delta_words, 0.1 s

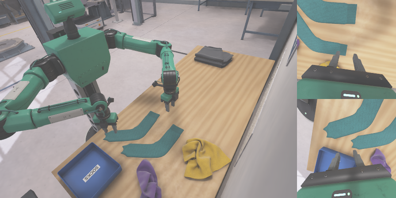R -274 685 534, 1 100 0, 100 -1 -9, 43. L 59 682 677, 1 100 0, 65 0 76, 44. Base. Camera 1646, -7 67 74, 99 10 0

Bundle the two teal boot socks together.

R right 11 down 18 near 4 tipaway 0 L right 4 down 19 near 7 B500500500
